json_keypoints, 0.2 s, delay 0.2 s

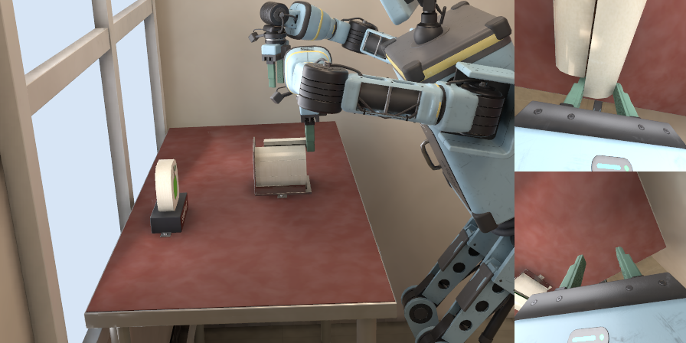R 478 -444 1066, 1 1 -100, -41 -91 -1, 56. L 402 -44 987, -1 1 -100, -2 -100 -1, 49. Base. Camera 504 1706 1556, 2 -94 -34, -100 -1 -5
{"right": {"points": [477.5, -445.1, 1185.5, 493.8, -409.1, 1066.0, 462.8, -478.6, 1065.0]}, "left": {"points": [402.6, -44.4, 1106.8, 401.1, -78.1, 986.6, 402.2, -9.4, 987.0]}, "base": [0.0, 0.0, 0.000]}

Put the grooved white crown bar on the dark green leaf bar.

{"right": {"points": [477.3, -445.0, 1185.5, 493.7, -409.0, 1066.0, 462.7, -478.6, 1065.1]}, "left": {"points": [402.0, -40.7, 1095.8, 400.8, -69.5, 975.7, 401.8, -10.7, 976.0]}}
